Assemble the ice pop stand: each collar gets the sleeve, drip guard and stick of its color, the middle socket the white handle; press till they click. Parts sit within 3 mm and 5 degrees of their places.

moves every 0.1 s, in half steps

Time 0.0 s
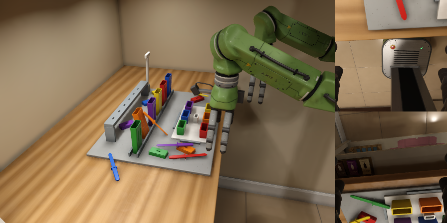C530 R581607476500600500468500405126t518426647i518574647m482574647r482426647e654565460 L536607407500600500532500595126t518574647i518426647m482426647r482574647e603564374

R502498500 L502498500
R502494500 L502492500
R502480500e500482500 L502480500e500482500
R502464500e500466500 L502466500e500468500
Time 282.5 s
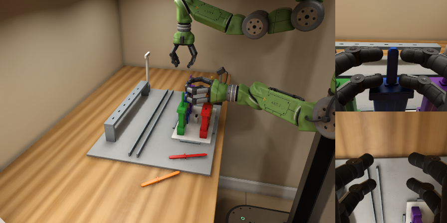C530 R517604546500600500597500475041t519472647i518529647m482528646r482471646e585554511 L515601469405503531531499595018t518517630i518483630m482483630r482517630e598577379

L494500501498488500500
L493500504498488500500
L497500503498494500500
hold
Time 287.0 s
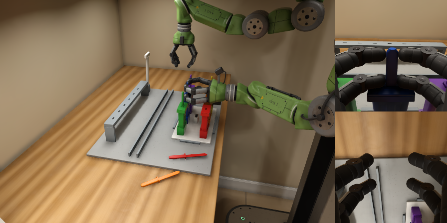C530 R517604546500600500597500475041t519472647i518529647m482528646r482471646e584554511 L514602469404504527527500596013t519515629i518486629m482486629r482515629e597578382

Lt499506501i500493501m500493501r500506501
Lt499504501i500495501m500495501
Lt499501501i500498501r500502501
L509498496t500500501
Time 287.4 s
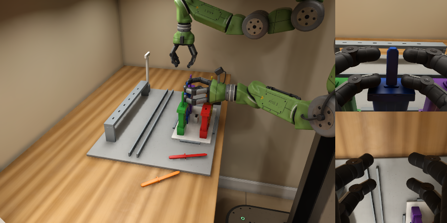C530 R517604546500600500597500475041t519472647i518529647m482528646r482471646e584554511 L514602469404504526526500596024t518520630i518480630m482480630r482520630e597578382

L525494491
L527476490500500498500
L515448495500500492500
L499420494501498475500
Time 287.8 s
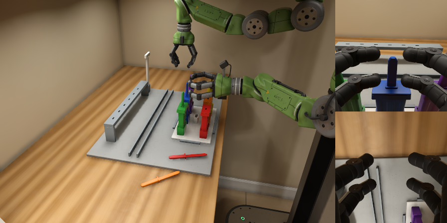C530 R517604546500600500597500475041t519472647i518529647m482528646r482471646e584554511 L517595468404510526526499596024t519520630i518480630m482480630r482520630e597576378

L488396490501496457500
L464404477502496444500
L432436459501496436500
L416472442500492433500
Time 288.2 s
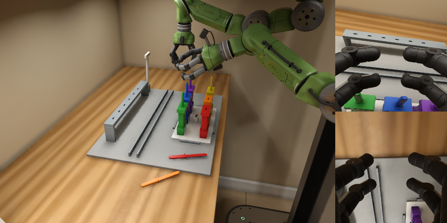C530 R517604546500600500597500475041t519472647i518529647m482528646r482471646e584554511 L506579461416549523519488597024t519520631i518480630m482480630r482520630e601569383

L419504429499490429500
L436532420498488425500
L457552413495486421500
L472564408491484420500
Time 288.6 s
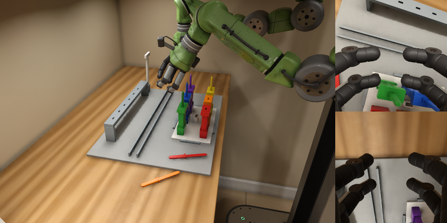C530 R517604547500600499597500475041t519472647i518529647m482528646r482471646e584554511 L495589443454588515501484599024t519520631i518480630m482480630r482520630e590563400

L480566406488480423500
L482568406487478429500
L484570407487478441500
L486572407490478461500
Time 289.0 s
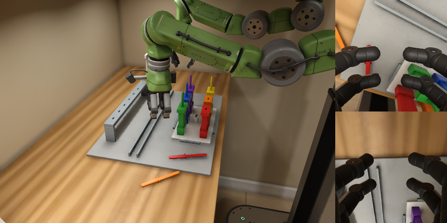C530 R517604546500600500597500475041t519472647i518529647m482528646r482471646e585554511 L491604423499600503480496598024t519520631i518480630m482480630r482520630e568555405

L488574406494478483500
L490574406497478497500
L492574406498480500500
L491572412498482500500
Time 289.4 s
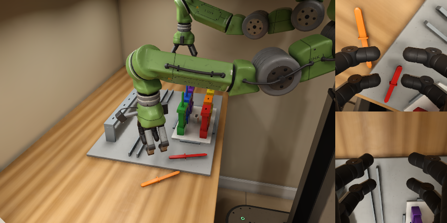C530 R517604546500600500597500475041t519472647i518529647m482528646r482471646e585554511 L488620402504600502465499594024t519520631i518480630m482480630r482520630e563559400

L491568420498484502500
L490562437498490502500
L495554456498494502500
L499538476497496503500
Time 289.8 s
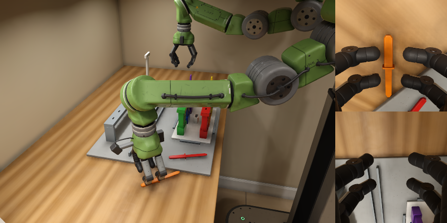C530 R517604546500600500597500475041t519472647i518529647m482528646r482471646e585554511 L486632390504600503458499591024t519520631i518480630m482480630r482520630e561563396

L502516491
hold
hold
L502498502500500500500
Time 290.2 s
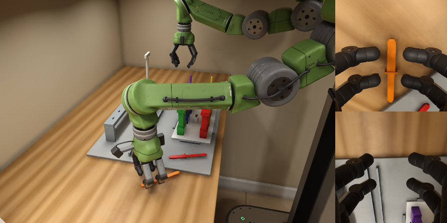C530 R517604546500600500597500475041t519472647i518529647m482528646r482471646e585554511 L486633389503600501458500591024t519520631i518480630m482480630r482520630e561563396

hold
L502500500
hold
hold
L502500502
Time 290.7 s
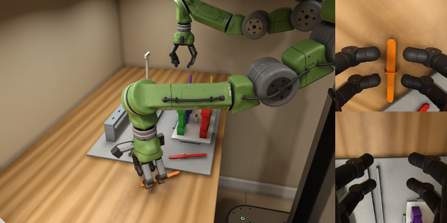C530 R517604546500600500597500475041t519472647i518529647m482528646r482471646e585554511 L486633389503600502458500591024t519520631i518480630m482480630r482520630e561563396

hold
hold
hold
L500514498
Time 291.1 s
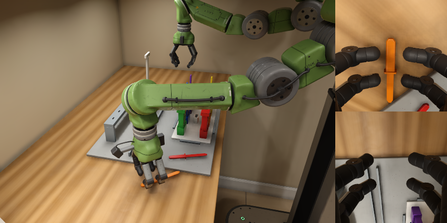C530 R517604546500600500597500475041t519472647i518529647m482528646r482471646e585554511 L486634390503600502458500591024t519520631i518480630m482480630r482520630e561564396

L500528498502498498500
L502526500
L502520500
L502512500
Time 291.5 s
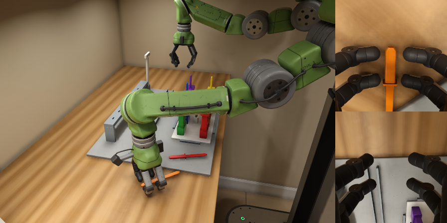C530 R517604546500600500597500475041t519472647i518529647m482528646r482471646e585554511 L486639389504600502457500590023t519520630i518480630m482480630r482520630e559565396

L502506500
hold
hold
L502502502500500500500i500499501
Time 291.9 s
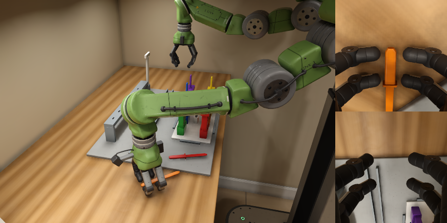C530 R517604546500600500597500475041t519472647i518529647m482528646r482471646e585554511 L486639389504600502457500590023t519520630i518480630m482480630r482520630e559565396

hold
L504502499t500498501i500502501m500502500r500498500
Lt500496501i500504501m500505501r500495501
hold
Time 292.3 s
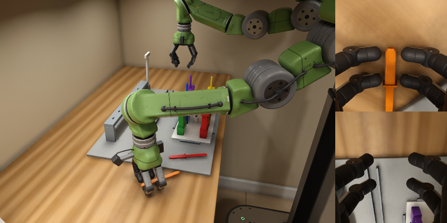C530 R517604546500600500597500475041t519472647i518529647m482528646r482471646e585554511 L486639389503600502457500590018t519517630i518482630m482483631r482518631e560565396

Lt500497500i500505500m500505500r500495500
Lt500497500i500505500m500505499r500494499
Li500505500m500505499
Lt500497501i500504501m500502500r500498500
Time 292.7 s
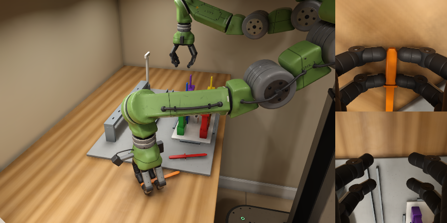C530 R517604546500600500597500475041t519472647i518529647m482528646r482471646e585554511 L486639389503600502457500590010t519514630i518487630m482487631r482513631e560565396

Lt500500501i500501501m500499500r500501500
Lt500500499i500503499m500504498r500495498
Lt500497497i500507496m500509495r500491495
L502498502t500495496i500509494m500512493r500488493
L503472503t500495497i500508495m500510494r500490494
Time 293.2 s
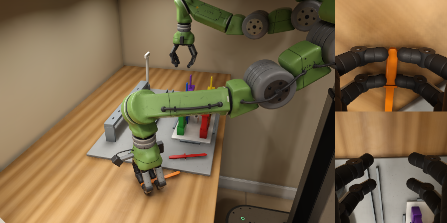C530 R517604546500600500597500475041t519472647i518529647m482528646r482471646e585554511 L486640390504600502457500590008t519513629i518489629m482487630r482512630e560565396

L502442508i500507496m500510495
L497416525t500496498
L493404544500500498500
L490408566500498500500
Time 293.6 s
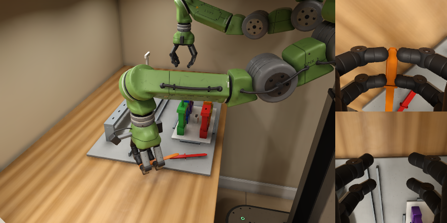C530 R517604546500600500597500475041t519472647i518529647m482528646r482471646e585554511 L485623395504600502457500590008t519513629i518489629m482488630r482512630e560560398

L491416580501500504500
L506420585503508516500
L524420581505516525500
L547420568503530534500
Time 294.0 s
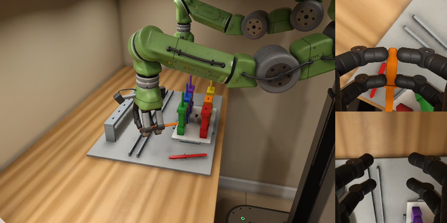C530 R517604546500600500597499475041t519472647i518529647m482528646r482471646e585554511 L485606412492600503462494592008t519513629i518489629m482488630r482512630e566558402

L564420558501542543500
L576424551497548552500
L582430548492548559500
L581442552487546564500
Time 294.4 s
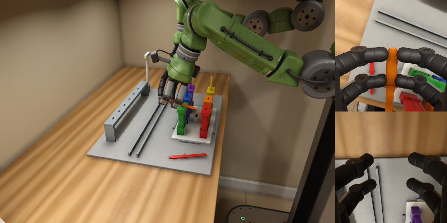C530 R517604546500600499597500475041t519472647i518529647m482528646r482471646e585554511 L499589425458590509498490599008t519513629i518489629m482488630r482512630e595561398

L578454559488542568500
L572470560496528568500
L566484561506512564500
L561492565511506563500
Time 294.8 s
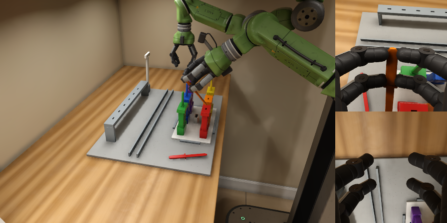C530 R517604546500600499597500475041t519472647i518529647m482528646r482471646e584554511 L514581438422561516520500598008t519513629i518489629m482488630r482512630e616563375

L558500569513506563500
L556504572515506560500
L558506578515504560500
L558506580514504556500
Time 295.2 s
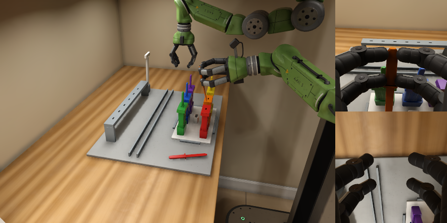C530 R517604546500600500597500475041t519472647i518529647m482528646r482471646e584554511 L526580453404519523523500597008t519513629i518489629m482488630r482512630e597568363

L554506570510504539500
L542506550504502520500
L524504528
L510500508
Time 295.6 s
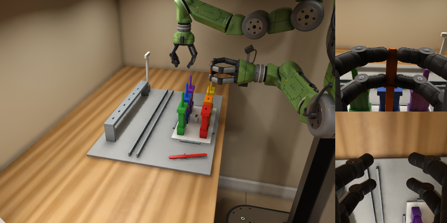C530 R517604547500600499597500475041t519472647i518529647m482528646r482471646e585554511 L534581465403500525525500597008t519513629i518489629m482488630r482512630e590574373

hold
hold
hold
L502500500
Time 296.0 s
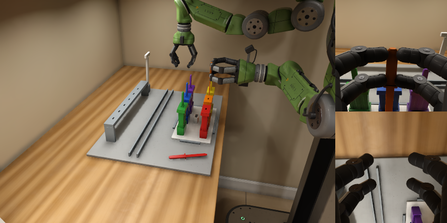C530 R517604546500600500597500475041t519472647i518529647m482528646r482471646e584554511 L534581465403500525525500597008t519513629i518489629m482488630r482512630e590574373

L502502500502498500500
L501506496506494499500
L499510496506492499500
L500512498
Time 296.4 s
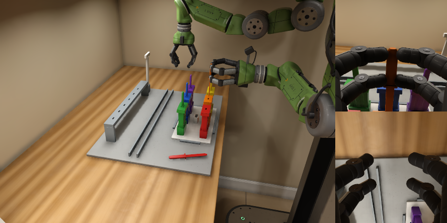C530 R517604546500600500597500475041t519472647i518529647m482528646r482471646e585554511 L534583464402500521521497598008t519513629i518489629m482488630r482512630e590575374

L500514498
L502514498
L502512498
hold
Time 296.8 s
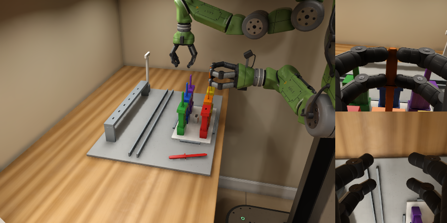C530 R517604546500600500597500475041t519472647i518529647m482528646r482471646e584554511 L534586464402500521521497598008t519513629i518489629m482488630r482512630e590575375

hold
hold
L504518499
L504540499
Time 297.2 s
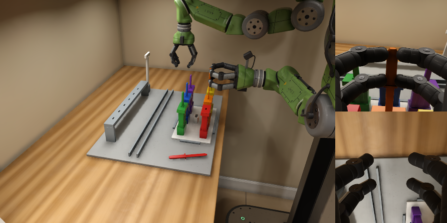C530 R517604546500600500597500475041t519472647i518529647m482528646r482471646e584554511 L534587464402500521521497598008t519513629i518489629m482488630r482512630e590575375

L502552500
L502554498
L502544500
L502532500
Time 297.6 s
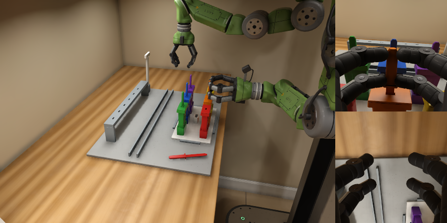C530 R517604546500600500597500475041t519472647i518529647m482528646r482471646e584554511 L534598464402500521521497598008t519513629i518489629m482488630r482512630e590577377

L502518498
L502508498
hold
L502500500
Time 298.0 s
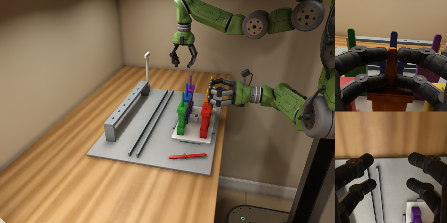C530 R517604546500600500597500475041t519472647i518529647m482528646r482471646e585554511 L534601464402500521521497598008t519513629i518489629m482488630r482512630e590578378

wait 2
Lt500498499i500504498m500505497r500495498
Lt500500499i500501500m500501500r500499500
Lt500501500i500499500m500499500r500501500
Lt500502500i500498500m500498500r500501500
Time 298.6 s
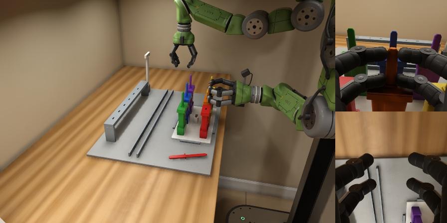C530 R517604546500600500597500475041t519472647i518529647m482528646r482471646e584554511 L534601464402500521521497598010t519514629i518488630m482486631r482514630e590578378

Lt500502500i500498500r500502500
Lt500503500i500497500m500498500r500502500
Lt500501500r500502499
Li500497500m500498500r500502500
Lt500500501
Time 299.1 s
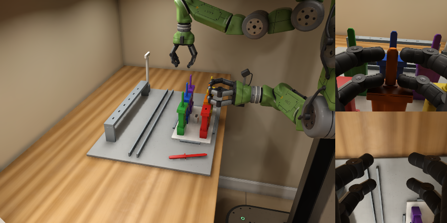C530 R517604546500600500597500475041t519472647i518529647m482528646r482471646e584554511 L534601464402500521521497598016t519516629i518484630m482484630r482516630e590578378

Lt500501501
L500500500498502500500t500501501i500499501m500499500
L496502501496506501500i500499501r500501500
L496502499496506501500
